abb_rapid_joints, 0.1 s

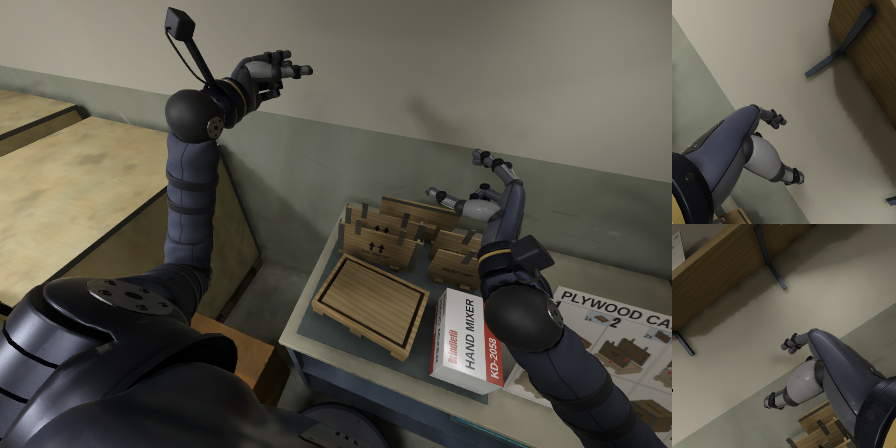R joints 35 25 -53 132 -24 -56 125, 505 29 480, 52 85 -8, 81 -46 37, 81, tips 15 0 126, 24 96 126, 6 97 126, -10 41 65, -21 39 59. L joints 24 36 20 131 31 -69 105, 546 370 583, 85 -53 2, -53 -84 5, 83, tips 15 0 126, 23 -97 126, 6 -99 126, -10 -41 65, -21 -39 59. Torso joints 795. Base. Camera 119 39 734, 58 33 -74, 49 -87 0
T_ROB_R: MoveAbsJ [35.5,24.9,-52.7,132.0,-23.6,-56.1,125.0], vmax, fine, tool0;
T_ROB_R: g_MoveTo 81.2;
T_ROB_R: Set_thumb [15.3,0.1,125.5];
T_ROB_R: Set_index [23.6,95.6,126.4];
T_ROB_R: Set_middle [5.8,97.1,125.5];
T_ROB_R: Set_ring [-9.8,40.5,65.3];
T_ROB_R: Set_little [-21.0,39.5,58.9];
T_ROB_L: MoveAbsJ [23.8,35.8,20.3,130.5,30.8,-69.4,105.4], vmax, fine, tool0;
T_ROB_L: g_MoveTo 83.0;
T_ROB_L: Set_thumb [15.4,-0.3,125.6];
T_ROB_L: Set_index [23.4,-97.3,126.3];
T_ROB_L: Set_middle [6.0,-99.4,125.6];
T_ROB_L: Set_ring [-9.7,-40.6,65.0];
T_ROB_L: Set_little [-21.5,-38.9,59.3];
Set_torso [794.5];
Set_base [0.0,0.0,0.0];

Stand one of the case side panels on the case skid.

T_ROB_R: MoveAbsJ [40.4,26.3,-56.5,129.1,-16.1,-57.6,120.0], vmax, fine, tool0;
T_ROB_R: g_MoveTo 70.9;
T_ROB_R: Set_thumb [15.3,0.1,124.5];
T_ROB_R: Set_index [23.6,94.6,125.4];
T_ROB_R: Set_middle [5.8,92.1,125.5];
T_ROB_R: Set_ring [-9.8,40.5,66.3];
T_ROB_R: Set_little [-21.0,39.5,59.9];
T_ROB_L: MoveAbsJ [15.7,37.8,23.1,127.1,39.4,-57.8,93.7], vmax, fine, tool0;
T_ROB_L: g_MoveTo 82.7;
T_ROB_L: Set_thumb [15.4,0.7,124.6];
T_ROB_L: Set_index [23.4,-95.3,125.3];
T_ROB_L: Set_middle [6.0,-95.4,125.6];
T_ROB_L: Set_ring [-9.7,-40.6,65.7];
T_ROB_L: Set_little [-21.4,-39.2,60.0];
Set_torso [795.4];
